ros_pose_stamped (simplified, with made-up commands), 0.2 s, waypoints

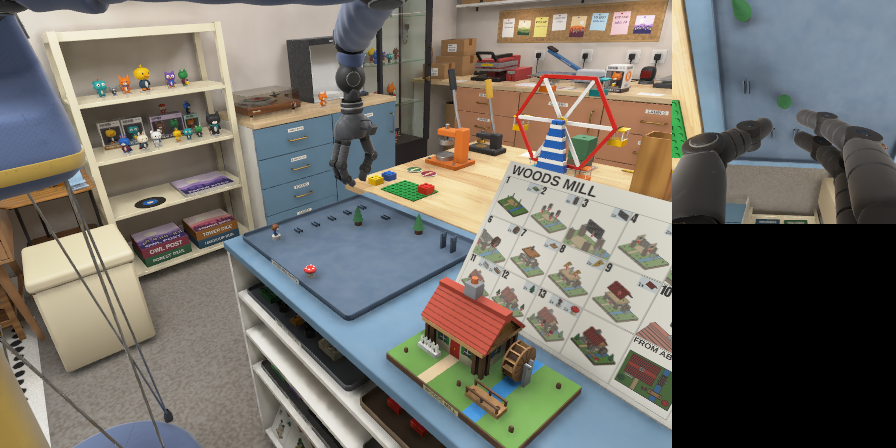R 792 -274 153, -1 -1 -100, -98 17 1, 27, tips 0 -25 176, 15 24 178, -15 24 178. Camera -46 -1036 544, 63 64 -43, 69 -72 -7
pose: {position: {x: 0.7923, y: -0.2740, z: 0.1534}, orientation: {x: 0.643, y: -0.766, z: 0.001, w: 0.007}}
gripper: {position: 0.0271}
thumb: {thumb_x: 0.0000, thumb_y: -0.0255, thumb_z: 0.1762}
index: {index_x: 0.0152, index_y: 0.0241, index_z: 0.1778}
middle: {middle_x: -0.0152, middle_y: 0.0242, middle_z: 0.1780}

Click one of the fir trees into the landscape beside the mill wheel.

pose: {position: {x: 0.7960, y: -0.2702, z: 0.1247}, orientation: {x: 0.644, y: -0.765, z: 0.003, w: 0.003}}
thumb: {thumb_x: 0.0000, thumb_y: -0.0249, thumb_z: 0.1761}
index: {index_x: 0.0152, index_y: 0.0240, index_z: 0.1777}
middle: {middle_x: -0.0152, middle_y: 0.0238, middle_z: 0.1778}
